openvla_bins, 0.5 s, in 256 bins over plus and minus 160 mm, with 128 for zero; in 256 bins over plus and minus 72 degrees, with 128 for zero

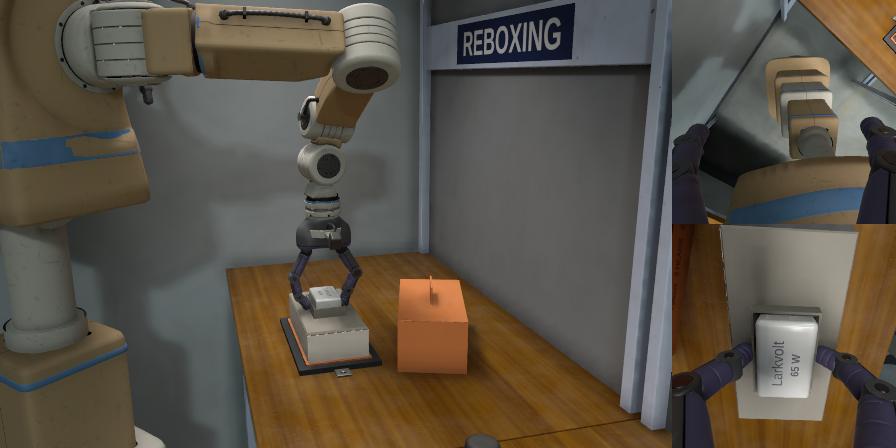R -18 130 1071, 2 97 23, -97 7 -21, 49, tips 0 -33 146, 0 33 147. L -412 -247 1206, 2 97 24, 80 12 -59, 126, tips 0 75 146, 0 -74 147. Base. Camera 459, -2 -97 -24

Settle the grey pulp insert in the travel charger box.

128 129 129 128 128 128 119 128 115 130 128 145 131 128 128 128 128 128 128 255 128 128 128 128 128 128 128 128 128
